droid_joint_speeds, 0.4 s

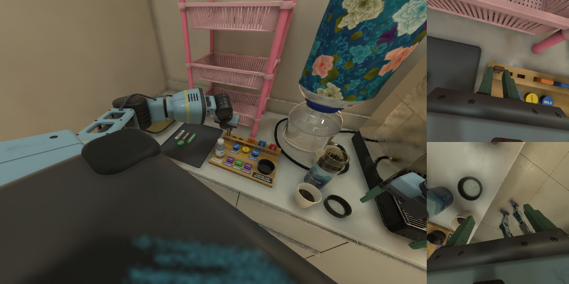R joints 89 43 -77 102 86 -98 92, 450 -216 161, 0 0 -100, -56 -83 0, 100. L joints 82 52 -82 90 55 -68 57, 585 358 98, 50 12 -86, 23 -97 -1, 19. Torso joints 519. Base. Head 39 43. Camera 73 52 549, 57 45 -68, 62 -78 0

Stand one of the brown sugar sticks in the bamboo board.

[0.00, 0.00, 0.00, 0.00, 0.00, 0.00, 0.00, 0.09, 0.02, 0.01, -0.09, 0.02, -0.03, 0.06, 0.06, 0.84, 0.000, 0.000, 0.000, 0.000, 0.00, 0.00]
